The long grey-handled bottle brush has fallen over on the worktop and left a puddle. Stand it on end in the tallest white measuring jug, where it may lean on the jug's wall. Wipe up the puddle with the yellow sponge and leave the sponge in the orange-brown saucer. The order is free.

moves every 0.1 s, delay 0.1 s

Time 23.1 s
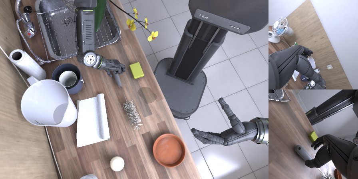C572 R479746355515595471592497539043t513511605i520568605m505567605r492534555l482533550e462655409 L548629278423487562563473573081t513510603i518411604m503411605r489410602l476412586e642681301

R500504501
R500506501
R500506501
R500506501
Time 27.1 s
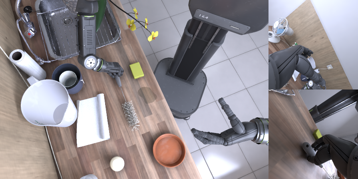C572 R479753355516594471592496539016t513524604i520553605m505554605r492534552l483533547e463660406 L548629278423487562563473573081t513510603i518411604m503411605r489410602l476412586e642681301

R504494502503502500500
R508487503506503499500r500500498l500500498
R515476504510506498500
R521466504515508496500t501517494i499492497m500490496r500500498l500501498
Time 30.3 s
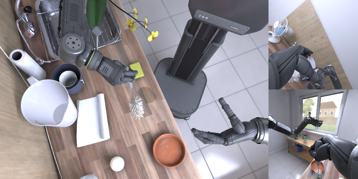C572 R499655319568572515552468421000t513540601i519544605m504539602r491536547l482535543e459637403 L548629278423487562563473573081t513510603i518411604m503411605r489410602l476412586e642681301

R460443505498522500500
R458445504499522500500m500495498
R455448502500523499500e502487510
R453452499501523498500t503514493m501495497
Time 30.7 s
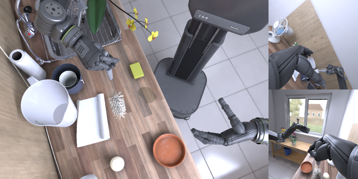C572 R485636320569573496532466412000t513540601i521542604m504539602r491536547l482535543e460633411 L548629278423487562563473573081t513510603i518411604m503411605r489410602l476412586e642681301

R450459497503524496500
R447467495504523495500t503514493i495490495
R443479493506523493500i495489494m498495497
R441490491507522492500
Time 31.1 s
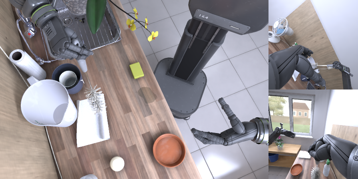C572 R468622318568570481506468406000t515541601i521543605m506538602r491536547l482535543e460630412 L548629278423487562563473573081t513510603i518411604m503411605r489410602l476412586e642681301

R446500491507518493500i500487494
R456506492506514494500
R472507495504509496500i500487495
hold
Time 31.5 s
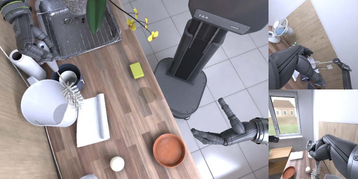C572 R450620315569566471484475404000t515541601i520544605m505537602r491536547l482535543e460628407 L548629278423487562563473573081t513510603i518411604m503411605r489410602l476412586e642681301

Rt502515493
Rt502514493
hold
Rt502515493i499486494
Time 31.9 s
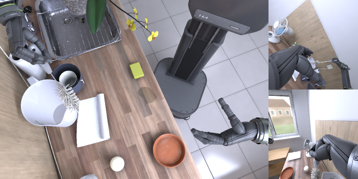C572 R446622314569565470479478405000t515541602i518545606m505537602r491536547l482535543e460628406 L548629278423487562563473573081t513510603i518411604m503411605r489410602l476412586e642681301

R501499501500502500500
R500497502500506500500m499495497
R499495504500512501500t502514493i494490496m499495498
R499493505500517501500t501509496i495493497m499497499
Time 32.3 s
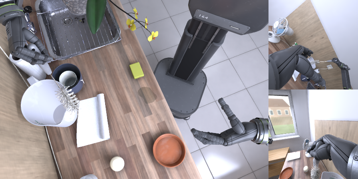C572 R446622314568566468477478405000t515542602i523541604m505538602r491536547l482535543e460628407 L548629278423487562563473573081t513510603i518411604m503411605r489410602l476412586e642681301

R498493506499521501500t503509496m500496498
R496493506499523501500m500496498
R494493505499524501500t504511495
R491495504499524501500t504513494i496490496m501495497
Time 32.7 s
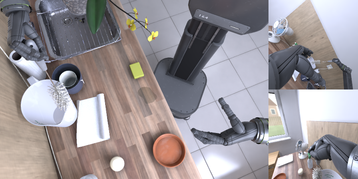C572 R444620315559566454457478412000t514541602i521542605m504538603r491536547l482535543e460629415 L548629278423487562563473573081t513510603i518411604m503411605r489410602l476412586e642681301

R489500503498524500500t504515492i496489495m500494496
R486508503498524501500t504516491i495488494
R485518503498524501500t503515492m499495497
R486531503499524501500t503509496i495491496m500497499
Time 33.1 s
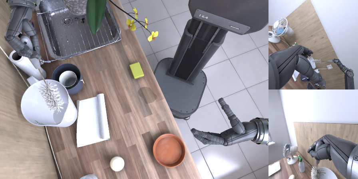C572 R440620315544566439435476427000t515542601i522541605m505537602r491536547l482535543e461631421 L548629278423487562563473573081t513510603i518411604m503411605r489410602l476412586e642681301

R489541502499523501500t503510495m500496498
R494549502499520501500t504511494
R498553501499517501500t504513494i495489495
R501555501499514500500t503511494i495490495m499498499
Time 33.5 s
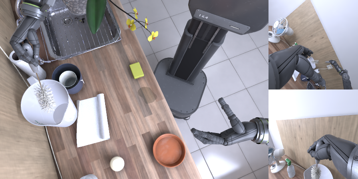C572 R434632315526566429419475447000t515542602i522541605m505537603r491536547l482535543e463634427 L548629278423487562563473573081t513510603i518411604m503411605r489410602l476412586e642681301

R502556501499512500500t503510495
R503557501499510500500i494491496
R504557501500508500500i495492496m500497498
R504557501500507500500t504511495m500496498
